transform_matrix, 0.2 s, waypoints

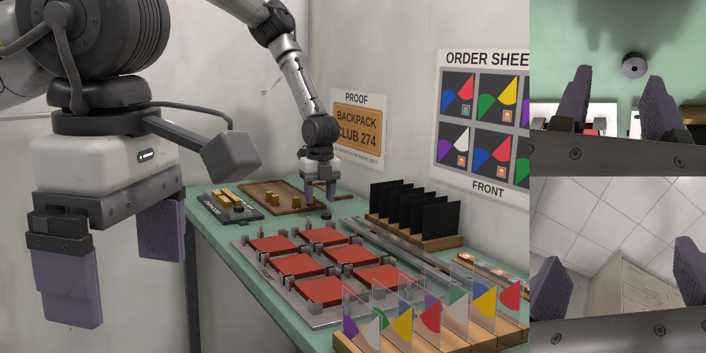R 410 -485 1170, 0 0 -100, 0 -100 0, 94. L 313 471 940, 0 0 -100, 85 53 0, 46. Base. Camera 626 -766 1326, -34 91 -25, 94 35 -2
right matrix: 1.000 0.000 0.000 0.410 0.000 -1.000 0.000 -0.485 0.000 0.000 -1.000 1.170; gripper: 0.094
left matrix: -0.532 0.847 -0.003 0.313 0.847 0.532 -0.004 0.471 -0.001 -0.005 -1.000 0.940; gripper: 0.046
base: 0.000 0.000 0.000

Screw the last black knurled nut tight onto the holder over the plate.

left matrix: -0.680 0.734 -0.003 0.327 0.734 0.680 -0.003 0.477 -0.001 -0.004 -1.000 0.929
